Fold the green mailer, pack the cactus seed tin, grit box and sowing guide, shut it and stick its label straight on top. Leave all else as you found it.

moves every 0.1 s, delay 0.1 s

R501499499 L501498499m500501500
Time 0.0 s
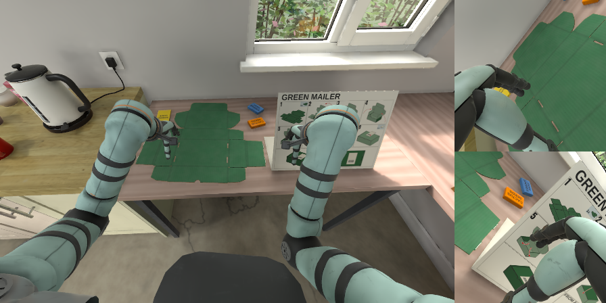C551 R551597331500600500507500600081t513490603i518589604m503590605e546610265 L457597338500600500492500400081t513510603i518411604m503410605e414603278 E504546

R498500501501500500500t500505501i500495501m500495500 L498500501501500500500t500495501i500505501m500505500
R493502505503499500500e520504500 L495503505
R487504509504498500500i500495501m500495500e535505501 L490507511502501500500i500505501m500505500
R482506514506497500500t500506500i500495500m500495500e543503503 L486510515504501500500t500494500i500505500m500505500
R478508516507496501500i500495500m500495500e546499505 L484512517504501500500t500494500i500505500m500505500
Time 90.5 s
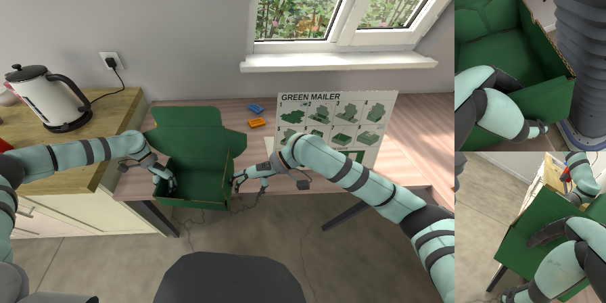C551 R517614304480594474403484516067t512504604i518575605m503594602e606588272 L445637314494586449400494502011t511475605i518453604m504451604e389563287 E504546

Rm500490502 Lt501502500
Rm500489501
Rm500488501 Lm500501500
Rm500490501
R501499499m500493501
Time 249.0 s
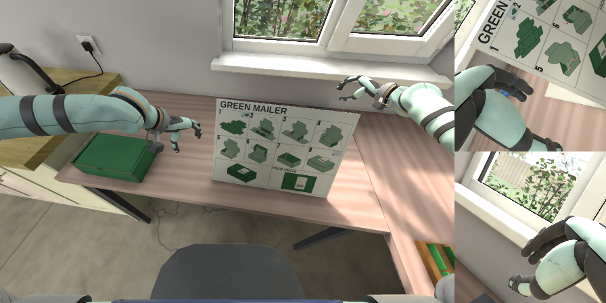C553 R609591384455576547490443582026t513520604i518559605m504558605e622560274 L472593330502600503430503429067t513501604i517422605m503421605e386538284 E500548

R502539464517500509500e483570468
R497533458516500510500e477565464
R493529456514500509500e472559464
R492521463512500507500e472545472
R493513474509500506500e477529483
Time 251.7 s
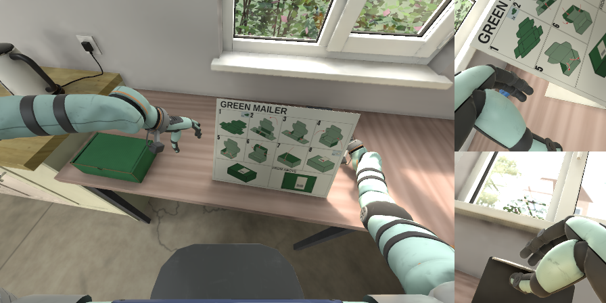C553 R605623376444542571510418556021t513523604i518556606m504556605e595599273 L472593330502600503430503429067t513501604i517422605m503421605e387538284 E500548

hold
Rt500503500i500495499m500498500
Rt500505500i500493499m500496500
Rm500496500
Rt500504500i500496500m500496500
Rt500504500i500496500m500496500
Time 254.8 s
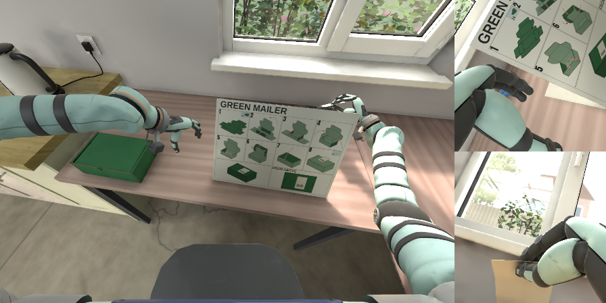C553 R606598382443545569510421560000t512535604i517543605m503549604e601596272 L472593330502600503430503429067t513501604i517422605m503421605e387538284 E500548

R503465500
R506460501e517482501
R504457500500500500500e519480501
R501456498e517481500
R498456496499500500500e516482499
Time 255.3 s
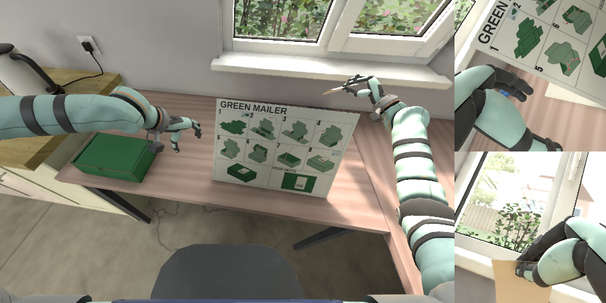C553 R608579383444546568510422561000t512535604i517543605m503549605e610588271 L472593330502600503430503429067t513501604i517422605m503421605e387538284 E500548

R495456494t502506498i500494498m500498499e516481497
R491457492t501505499i500495498
R487460489500500501500t501506498i500494498
R481466484499500501500i499493497m500498499
R476472481t501507497
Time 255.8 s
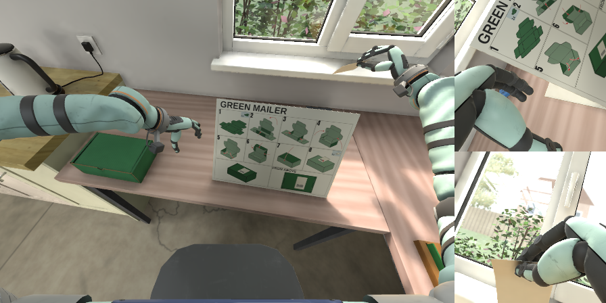C553 R604556380444547568511423562000t513535604i518543605m503548604e619578268 L472594330502600503430503429067t513501604i517422605m503421605e387538284 E500548

R476480483t501508497i499492497m500497499
R481488486
R490494492
R496497497
R499498499
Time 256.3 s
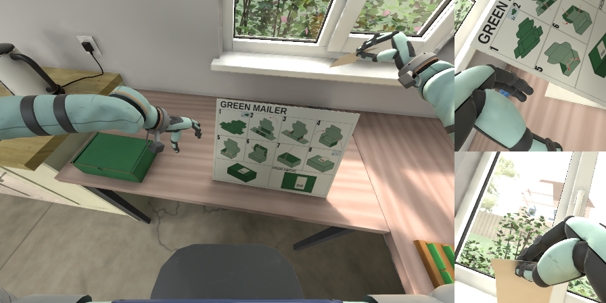C553 R595548373444547568511423563000t513535604i518543605m503548604e627569261 L472594330502600503430503429067t513501604i517422605m503421605e387538285 E500548

hold
hold
hold
B500502500
B499510501
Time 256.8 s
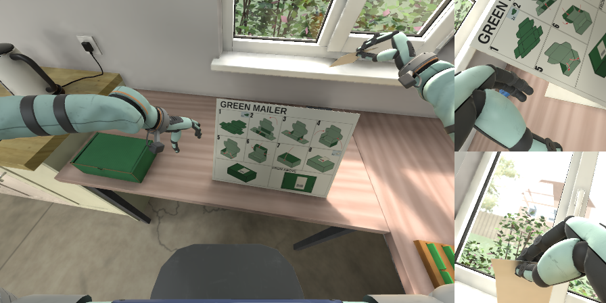C553 R594547373443547567511423563000t513535604i518542605m503548604e627569261 L472594330502600503430503429067t513501604i517422605m503421605e387538285 E500548

B498520503
B497531504
R492495498500500499500 B495540505
B494549506
Rt502508498 B494555507
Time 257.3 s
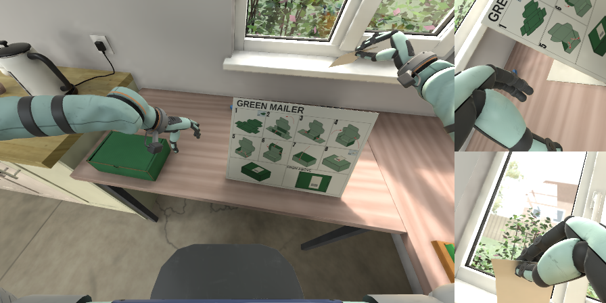C553 R593548373443547567511423563000t513535604i518542605m503548604e629568260 L471594330502600503430503429067t513501604i517422605m503421605e388538284 E500548

B493560508
B493564509
B493566509
B493565508
Rt502508497m500497498 B492564508
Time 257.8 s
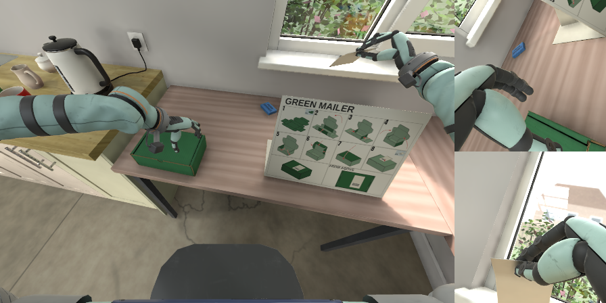C553 R594548373443547567511423563000t513535604i518543605m503548604e631569261 L472594330502600503430503429067t513501604i517422605m503421605e390538285 E500548

B493561508
B494555507
B495547506
B495539505
B496531504
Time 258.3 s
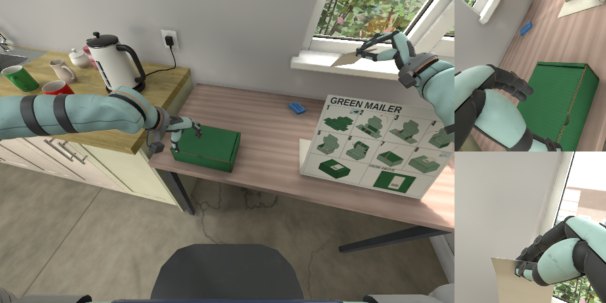C553 R595547373444548567510423563000t513535604i518543605m503547603e631569261 L472594330502600503430504429067t513501604i517422605m503421605e391538285 E500548

B498521503
B499510502
hold
hold
hold
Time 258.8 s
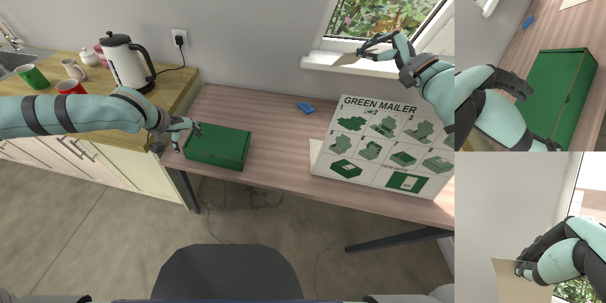C553 R595547373443547567511423563000t513535604i518543605m503547603e628569261 L472594330502600503430503429067t513501604i517422605m503421605e388538285 E500548

hold
R496497498
hold
hold
hold
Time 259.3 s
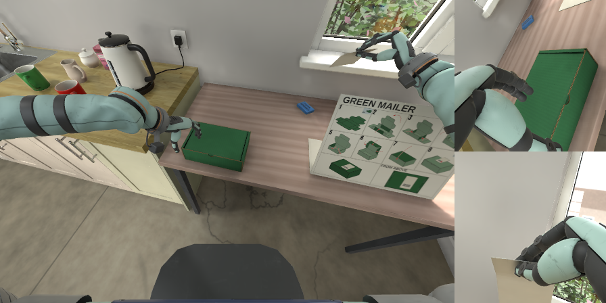C553 R594547373443547567511423563000t513535604i518543605m503547603e628569261 L472594330502600503430503429067t513501604i517422605m503421605e387538285 E500548

R490500498500501500500 L501502509500503499500t500498500i500501500m500501500
R478502496500502501500 L501505520499506499500t500496500i500504500m500503500
R471503494e505487497 L500507524498507499500t500495501i500504501m500502500
R468502494500500501500e491521506 L499507526499507498500t500489501i500508501m500504500
R469502494501501501500e480543511 L499507526499507498500t500498500i500502500m500501500
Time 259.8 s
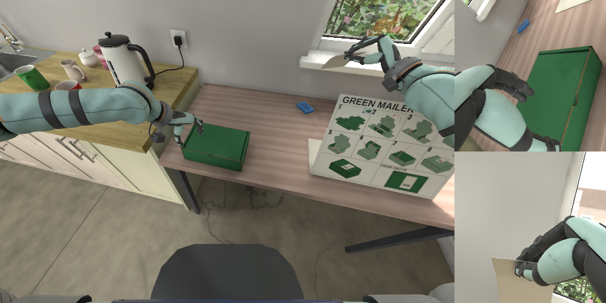C553 R585549372444547568512423563000t513535604i518543605m503547603e629564260 L472596339503600500424503435060t513496605i517425605m503423605e389540287 E500548

R466504494501502502500 L500508531499508498500t500494500i500504500m500502500
R458506493500502502500 L501511539499511498500t500501499i500500499m500502500
R452508492500503502500 L501514545498512498500t500498500i500503500m500505500
R450510491501503502500 L501514548498512498500m500505500
R451513490501503502500i498491496 L501512542499511497500t500497500i500503500m500505500
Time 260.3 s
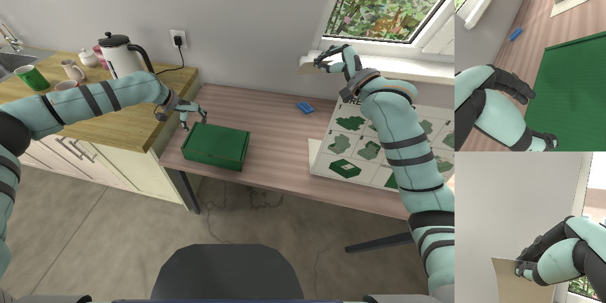C553 R563553368445544571518424562000t513535604i518543605m503547603e612590267 L473603360507600495413503451050t513491605i517430605m504428605e400549296 E500548

R453516488501503502500 L500509531499509498500t500496500i500503500m500501500
R455520487501503502500 L500505517500506499500t500489499i500507500m500502500
R456523486500502502500 L501500505t500498500i500502500m500501500
R456524486500502502500 L500498500t500502500i500498500m500502500
R457525487501503502500i500492497e455521483 Lt500505500m500501500
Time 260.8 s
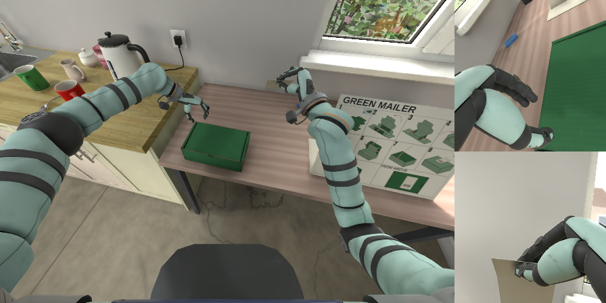C553 R538565362448542574525424560000t513535604i517542605m503547603e584610265 L474607372509599492408506462039t513485604i517435605m504432605e416557303 E500548

R458526488500503502500e467515482
R459527488500503502500e474510483
R460526488500503502500e475508484
R460527488500502502500e474507484
R460529491501502502500e474504486
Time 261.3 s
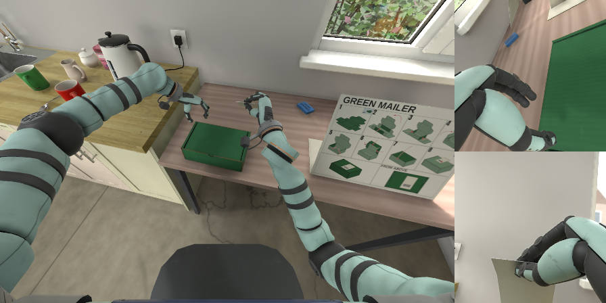C553 R515580356451539578532425558000t513535604i517542605m503547603e564618255 L474607372509599492408505461044t513489604i517432605m504432605e416557303 E500548

R461530494501503502500e475501490
R466527497500503502500e479500495
R475521501e485499501
R486514502500501501500e493498504
R495505501e498498503
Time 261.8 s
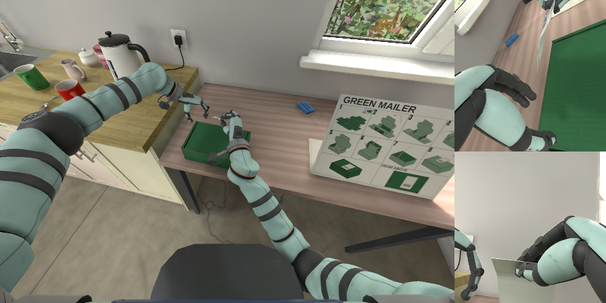C553 R497594355453537580537426556000t513535604i517542605m503547603e552619250 L474607372509599493408506461044t513489604i517432605m504432605e416557303 E500548

Re500499502
hold
hold
hold
hold
R503499499
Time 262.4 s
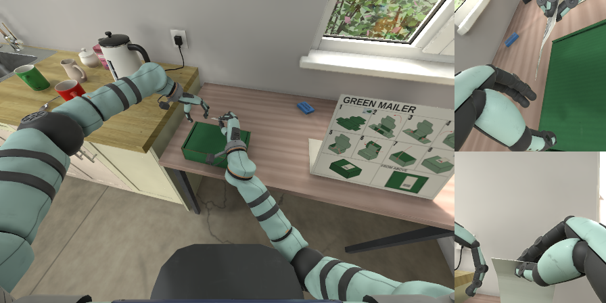C553 R497595355453537580537426556000t513535604i517542605m503547603e551619251 L474607372509599493408506461044t513489604i517432605m504432605e416557303 E500548

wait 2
R501498499
hold
R501499499 L501499498
R500503497 L503501497
R499507495500499500500e505501500 L505502497
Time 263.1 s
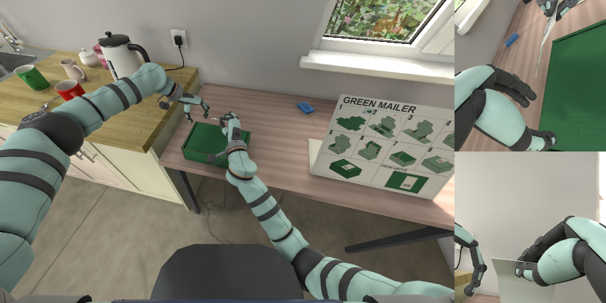C553 R497595355453537580537426556000t513535604i517542605m503547603e552619251 L474607372509599493408506461044t513489604i517432605m504432605e416557303 E500548

R498512493e511501501 L507503497
R498517492501499501500e512501501 L508504496
R499518492e512501501 L507504496
R499518492500499500500e512501501 L506503496
R498517490e511500502 L506503496
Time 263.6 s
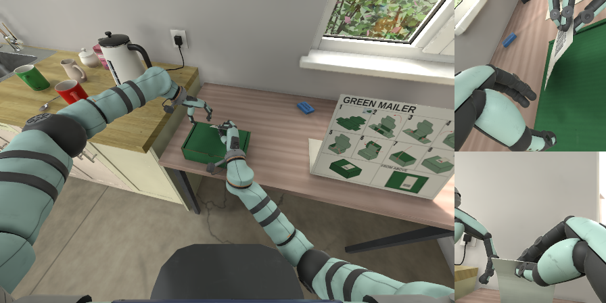C553 R496603352452536580537426556000t513535604i517542605m503547603e557619250 L477610371509599493408505461044t513489604i517432605m504432605e417558303 E500548

R498517489e511500502 L507504496
R498517490e510499503 L507504497
R498518491e506500501 L506504497
R499515494e502500499 L506504496
R500510496e500500499 L506503496
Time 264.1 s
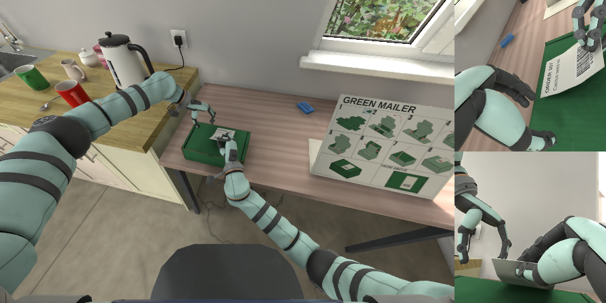C553 R494614347451536580537426556000t513535604i517542605m503547603e562620250 L480613370509599493408505461044t513489604i517432605m504432605e418560303 E500548

R500504497 L504501497
hold
hold
hold
hold
hold
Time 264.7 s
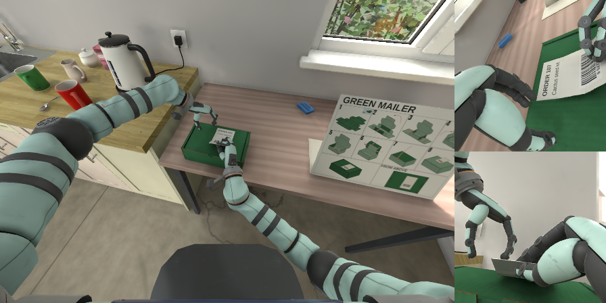C553 R494617347451536579536426556000t513535604i517542605m503547603e562620249 L481614369509599493408506461044t513489604i517432605m504432605e419561303 E500548

L501497499
hold
hold
hold
L512500495
L525501491
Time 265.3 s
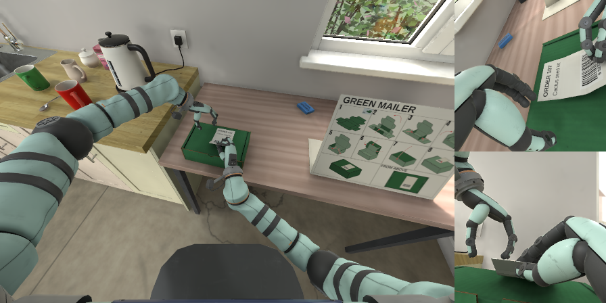C553 R494617347451536579536426556000t513535604i517542605m503547603e562620249 L482614369509599493408505461044t513489604i517432605m504432605e419561303 E500548

L530501489
L530503489
L526507491
L520510492
L511510495
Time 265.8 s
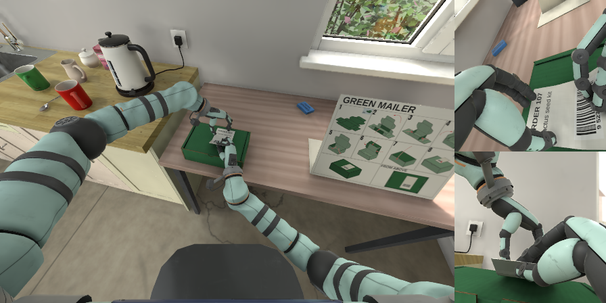C553 R494617347451536579536426556000t513535604i517542605m503547603e562620249 L497617364509599492408505461044t513489604i517432605m504432605e425562305 E500548

Rt501506498i500494497m500499499 L504508497
Rt501502499i500498499m501500500 L500505498
Rt501500500i500501500m500501500
Rt501499500i500501500m500502500
Rt501499500i500502500m499503500
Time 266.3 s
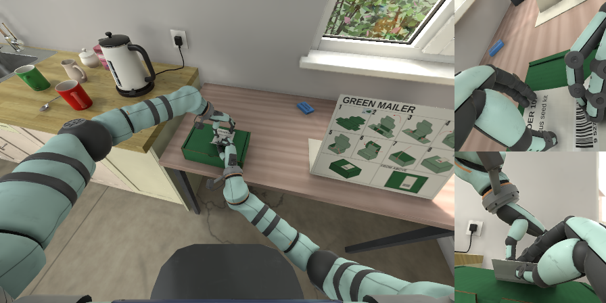C553 R494617347451536579536426556000t512533605i517543605m504547603e562620250 L499620364509599492408505461045t513490604i517432605m504432605e427564305 E500548

Rt502498500i500503500m500503501 L500503499t499499500
Rt502494499i500508500m500506501
Rt503490499i500512500m500510501 Lt498498501
Rt503490499m500508501
Rt504492499m500503501
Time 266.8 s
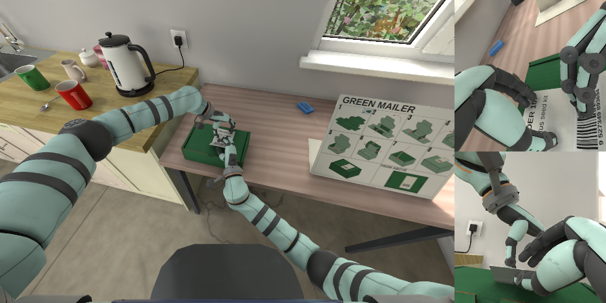C553 R494617347451536579536426556017t510524604i517553605m503556604e562620250 L499620364509599493408505461045t513490605i517432605m504433605e427564305 E500548

R500498498i500502500m500499501 Lt498497500
R498498494t505497500
R497498489t505499500
R497497487t506500501 Lt497496500
R498496485t506501501 Lt497496500i500502500m500501500
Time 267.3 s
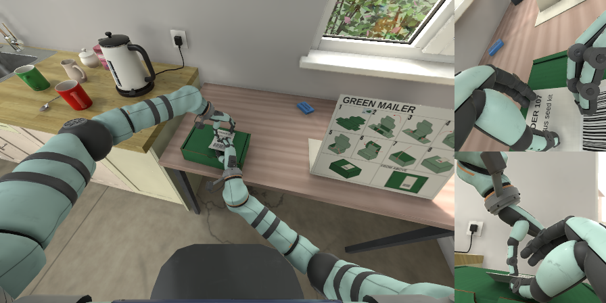C553 R494617345451536580536426556025t511519604i517556605m503556605e562620248 L499620364508599492408505461046t515491605i517432605m504433605e427563305 E500548

R506492477t505502501 Lt498492499i500505500m500503500
R515487471t505503500 Lt498488498i500508499m500504499
R526484474t504504500 Lt494499500i500498500m500499500
R535484482t499503500e530500481 Lt493502500
R539485487t497501500e533497485 Lt493503501e501500500
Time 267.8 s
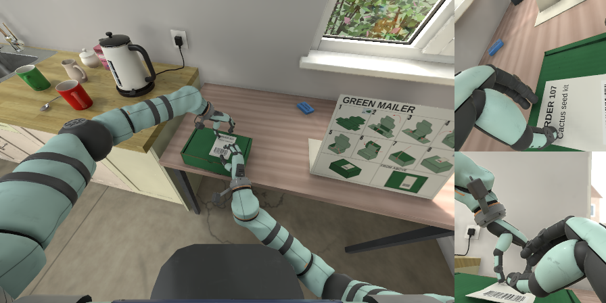C553 R502612333451536579536426556022t516521605i517556605m503556605e568622238 L499620364508599492408505461039t516486604i517436605m504434605e427564306 E500548

R537485489e531495485 L499502501t494504500i500497500m500497500
R529487491t498500500e524495488 L498495500t493505500i500497500m500497500
R520491493 L498488499t493505500
R510494496 L497484494t499503500m500498500
L496487487t503501500
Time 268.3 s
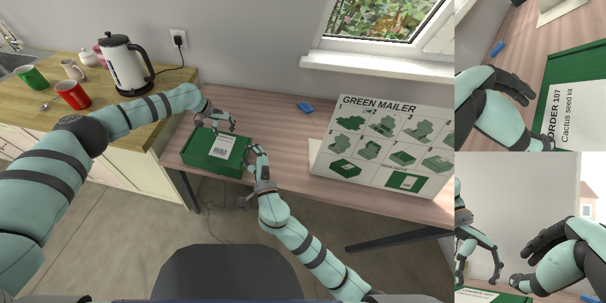C553 R517606328451536579536426557022t513522605i517556605m503556605e583619230 L499616363509599492408505461050t509492605i517430605m504430605e426561305 E500548

L496493483
L496498484
L497500490
hold
R500499499
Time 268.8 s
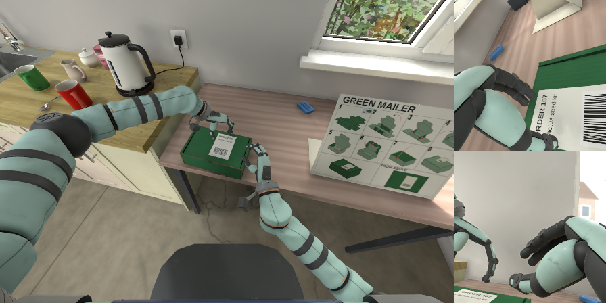C553 R518605328451536579536426556022t513522605i517556605m503556605e583619230 L497615357509599493408506461050t512493605i517430605m504429605e419559304 E500548

hold
L500499498
hold
R499499499
hold
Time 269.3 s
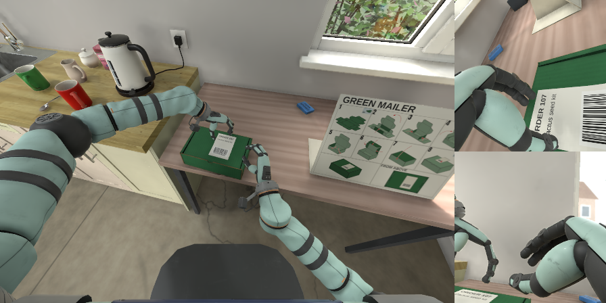C553 R518605328451536579536426556022t513522605i517556605m503556605e583619230 L497615357509599493408506461050t512493605i517430605m504429605e419559304 E500548

hold
R500499499
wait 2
L500499490500501500500
L499499479500502500500
L497499468500503500500
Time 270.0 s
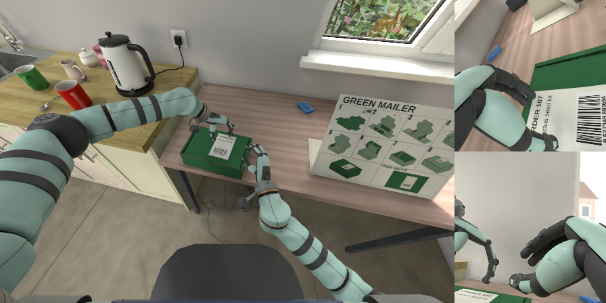C553 R517606328451536579536426556022t513522605i517556605m503556605e583619229 L497615354509599492408505462050t512493605i517430605m504429605e418559303 E500548

L496500463500504500500
L498507475
L500513490
L500512498
L500509500
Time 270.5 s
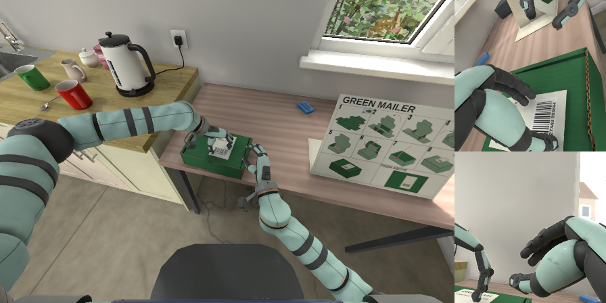C553 R517606328451536579536426556022t513522605i517556605m503556605e583619230 L496619343509599492406506466050t512493605i517430605m504429605e411559301 E500548

hold
Lt500498500
hold
L500502499
L500493499e499493501
L501484501
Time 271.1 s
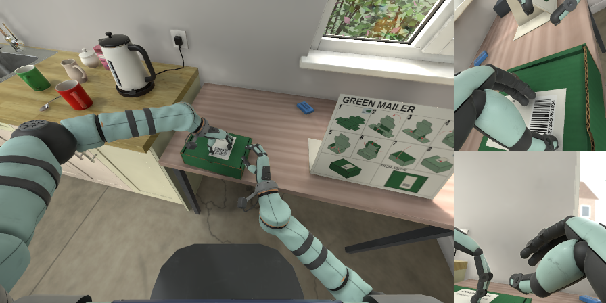C553 R517606328451536579536426556022t513522605i517556605m503556605e583619230 L496620343508599492406505466051t512493604i517430605m504429605e411560301 E500548

L504486511
L507497520
L506508515
L502514505
L500509500
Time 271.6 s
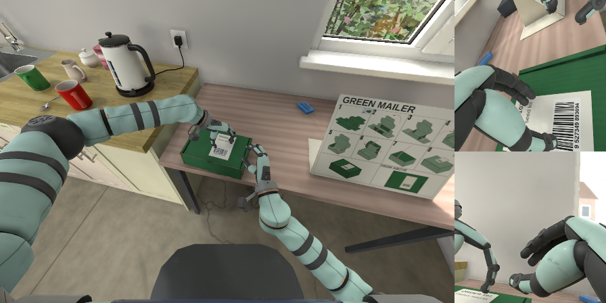C553 R517606328451536579536426556022t513522605i517556605m503556605e583619230 L498617349509599492406505466050t512492604i517430605m504429605e416560303 E500548

L499503498
hold
L500501499t501501500
L500492499
L500484501
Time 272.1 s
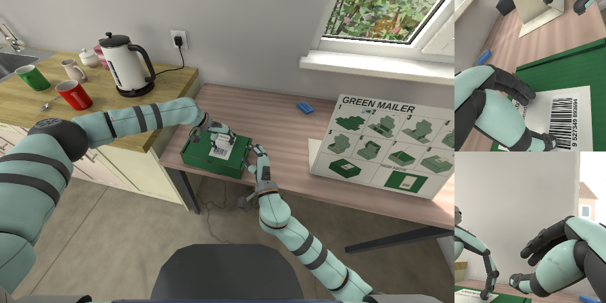C553 R517606328451536579536426556022t513522605i517556605m503556605e583619230 L498620350508599492406505466050t512492604i517430605m504429605e416561303 E500548

L503487511
L507497519
L506508514
L502514504
L500509499
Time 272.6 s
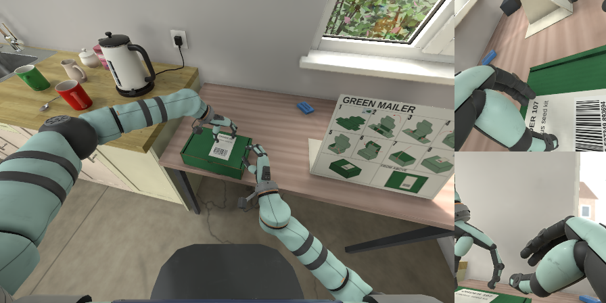C553 R517606328451536579536426556022t513522605i517556605m503556605e583619230 L500618355509599492406505466050t513492604i517430605m504429605e421561304 E500548

L499503498
hold
L499501499t500500501
L499492499
L500484499
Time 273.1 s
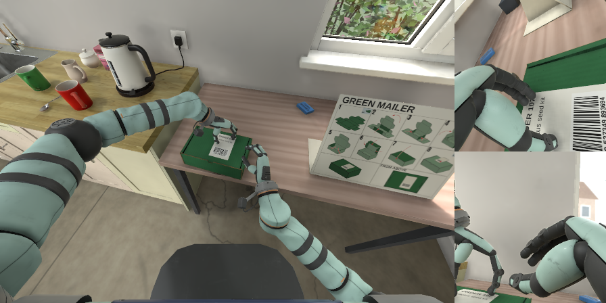C553 R517606328451536579536426556022t513522605i517556605m503556605e583619230 L500620356508599492406505466050t512492604i517430605m504429605e422563305 E500548

L500485499
hold
hold
hold
hold
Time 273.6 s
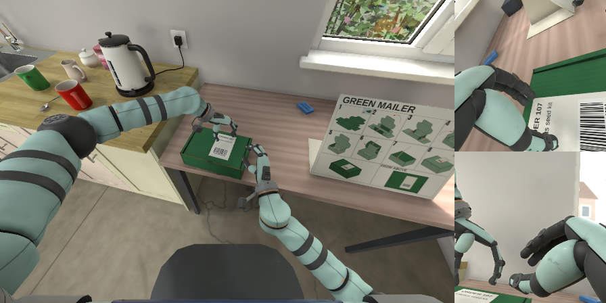C553 R517606328451536579536426556022t513522605i517556605m503556605e583619230 L500615355509599492406505466050t512492605i517430605m504429605e421560304 E500548

hold
L500499499
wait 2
R501498498t500497500i500503500m500503500 L497488499
R502497497 L491477498t500504499i500496500m500496500
R502496496t500492500i500508500m500508500 L477472497i500495500e479482496
R503496496t500498500i500502500m500502500 L463472498t500503500i500497500
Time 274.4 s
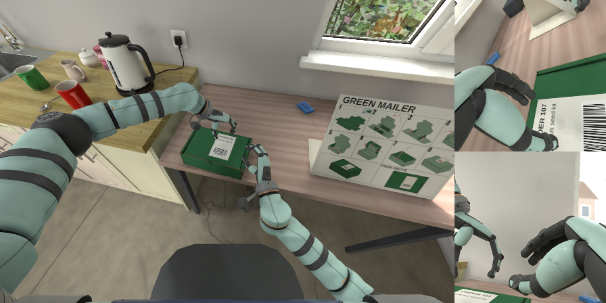C553 R518605327451536579536426556025t513520605i517558605m503558605e583619229 L498611355509599492406505466052t512493605i517429605m504428605e418557304 E500548

R503496496t500494500i500506500m500506500 L454478499t500507500i500493500m500493500
R503495495t500498500i500501500m500501500 L450485499t500502500i500498500m500498500
R503495495t500493500i500507500m500507500 L448488499t500506500i500494500m500494500
R504495496t500499500i500501500m500501500 L449489499t500503500i500497500m500498500
R504495496t500494500i500506500m500506500 L460491499t501508500i500492500m500492500
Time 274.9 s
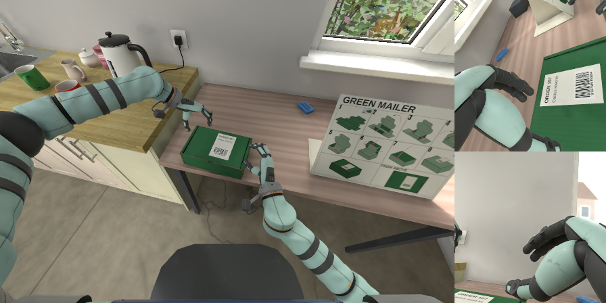C553 R520603325451536579536426556038t512514605i518565605m503565605e585619227 L474601355509599493406506466065t512499604i518422605m504422605e401552297 E500548

R504495496t500498500i500501500m500502500 L472493499t501509499i500493500m500490500e488494491
R504496496t500493500i500507500m500507500 L486495499i500493499
Rt500489500i500511500m500511500 L496497499
R502499498t500484500i500515500m500515500 Lm500499500
Rt501484498i500515499m500516500
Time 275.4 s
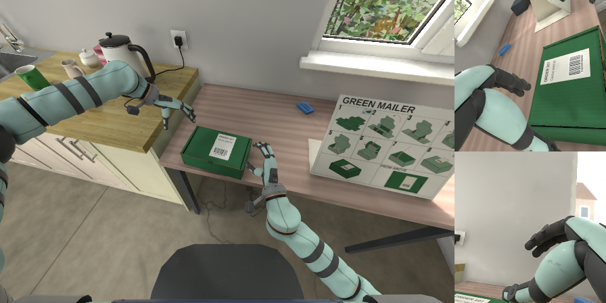C553 R521602324451536579536426556056t512506605i518574606m503574605e587618226 L460598355509599492406506466081t513510603i518412605m503411605e395550292 E500548

hold
R500498499
hold
Rt500499500
hold
hold
